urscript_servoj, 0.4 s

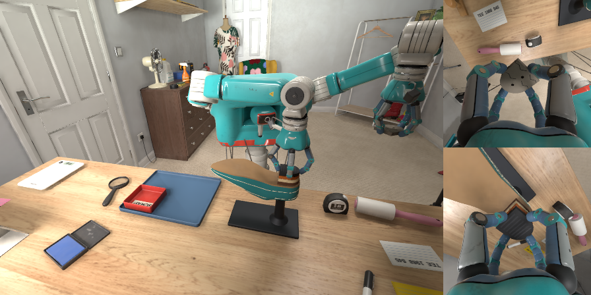R joints 113 19 -85 57 111 -90 -14, 521 15 209, 0 0 -100, 29 96 0, 47, tips 0 -30 122, 29 0 122, 0 31 122, -28 0 122. L joints 116 66 -87 84 -64 99 -31, 497 279 311, 0 0 -100, 28 -96 0, 49, tips 0 31 123, 31 0 123, 0 -31 123, -28 0 123. Torso joints 330. Base. Camera 1024 -154 543, -89 -3 -46, -1 100 -5
servoj([1.9666, 0.3336, -1.4749, 0.9904, 1.9431, -1.5723, -0.2372]) # right
rq_move(159) # right
set_thumb([0.000, -0.030, 0.122]) # right
set_index([0.029, 0.000, 0.122]) # right
set_middle([0.000, 0.031, 0.122]) # right
set_ring([-0.028, 0.000, 0.122]) # right
servoj([2.0247, 1.1562, -1.5227, 1.4706, -1.1089, 1.7291, -0.5401]) # left
rq_move(157) # left
set_thumb([0.000, 0.031, 0.123]) # left
set_index([0.031, 0.000, 0.123]) # left
set_middle([0.000, -0.031, 0.123]) # left
set_ring([-0.028, 0.000, 0.123]) # left
set_torso([0.330])
set_base([0.000, 0.000, 0.0000])

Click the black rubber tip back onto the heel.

servoj([1.9560, 0.3264, -1.4784, 0.9857, 1.9386, -1.5671, -0.2395]) # right
rq_move(189) # right
set_thumb([0.000, -0.008, 0.113]) # right
set_index([-0.002, 0.000, 0.107]) # right
set_middle([0.000, -0.001, 0.107]) # right
set_ring([0.002, 0.000, 0.107]) # right
servoj([2.0226, 1.1550, -1.5233, 1.4675, -1.1097, 1.7284, -0.5426]) # left
rq_move(187) # left
set_thumb([0.000, 0.011, 0.115]) # left
set_index([-0.001, -0.004, 0.107]) # left
set_middle([-0.004, 0.001, 0.107]) # left
set_ring([0.001, -0.004, 0.108]) # left
set_base([0.000, 0.000, 0.0001])
